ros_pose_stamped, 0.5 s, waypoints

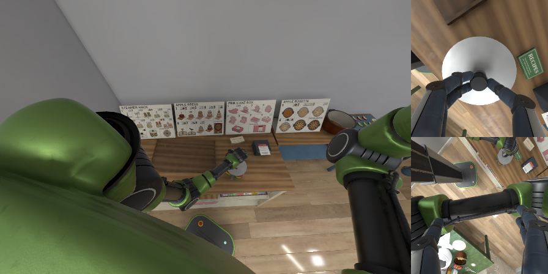R 274 -203 1613, 0 0 -100, 100 0 0, 126, tips 0 -75 146, 12 74 147, -12 74 147. L 563 80 925, -1 0 -100, 100 -3 -1, 22, tips 0 21 145, 12 -18 146, -12 -19 146. Base. Head 33 54. Camera 96 40 1819, 49 32 -81, 54 -84 0
right_pose: {position: {x: 0.2736, y: -0.2032, z: 1.6130}, orientation: {x: -0.707, y: -0.707, z: 0.001, w: 0.001}}
right_gripper: {position: 0.1261}
right_thumb: {thumb_x: 0.0000, thumb_y: -0.0748, thumb_z: 0.1456}
right_index: {index_x: 0.0115, index_y: 0.0736, index_z: 0.1467}
right_middle: {middle_x: -0.0115, middle_y: 0.0736, middle_z: 0.1467}
left_pose: {position: {x: 0.5631, y: 0.0797, z: 0.9247}, orientation: {x: -0.718, y: -0.696, z: 0.003, w: 0.001}}
left_gripper: {position: 0.0221}
left_thumb: {thumb_x: 0.0000, thumb_y: 0.0206, thumb_z: 0.1453}
left_index: {index_x: 0.0115, index_y: -0.0182, index_z: 0.1460}
left_middle: {middle_x: -0.0115, middle_y: -0.0189, middle_z: 0.1461}
base: {forward: 0.0000, left: 0.0000, turn_left: 0.000}
head: {pan: 0.576, tilt: 0.942}

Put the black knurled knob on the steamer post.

right_pose: {position: {x: 0.2744, y: -0.2040, z: 1.6133}, orientation: {x: -0.707, y: -0.707, z: 0.001, w: 0.000}}
left_pose: {position: {x: 0.5635, y: 0.0800, z: 0.9243}, orientation: {x: -0.719, y: -0.695, z: 0.003, w: -0.001}}
left_gripper: {position: 0.0331}
left_thumb: {thumb_x: 0.0000, thumb_y: 0.0256, thumb_z: 0.1455}
left_index: {index_x: 0.0115, index_y: -0.0242, index_z: 0.1464}
left_middle: {middle_x: -0.0115, middle_y: -0.0250, middle_z: 0.1463}
base: {forward: 0.0001, left: -0.0001, turn_left: -0.001}
